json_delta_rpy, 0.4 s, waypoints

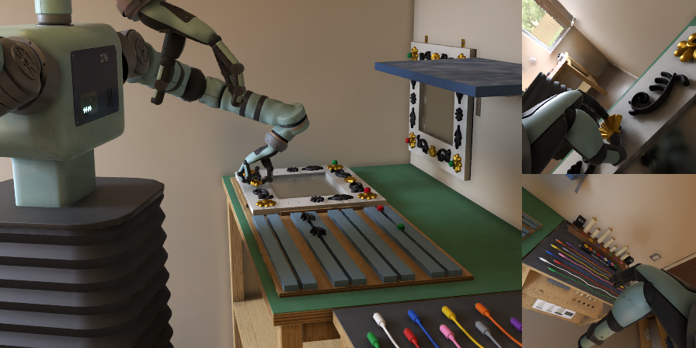R 398 -394 394, 0 0 -100, 100 0 0, 81, tips 13 -10 103, 18 89 104, 3 90 105. L 260 516 35, -2 0 -100, 95 33 -2, 16, tips 14 -19 91, 14 -59 91, 5 -38 53. Base. Camera 638 -1148 495, -21 95 -24, 98 21 -3

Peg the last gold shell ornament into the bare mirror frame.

{"right": {"position": {"x": -0.3, "y": 0.1, "z": 0.1}}, "left": {"position": {"x": 0.1, "y": 0.0, "z": -4.6}, "rotation": {"roll": -0.1, "pitch": -0.2, "yaw": 0.0}, "grip": 0.01, "thumb": {"thumb_x": -0.3, "thumb_y": -6.0, "thumb_z": -2.1}, "index": {"index_x": 1.1, "index_y": 6.5, "index_z": -2.0}, "middle": {"middle_x": 0.0, "middle_y": 0.0, "middle_z": -0.1}}, "base": {"forward": 0.0, "left": -0.1, "turn_left": 0.0}}
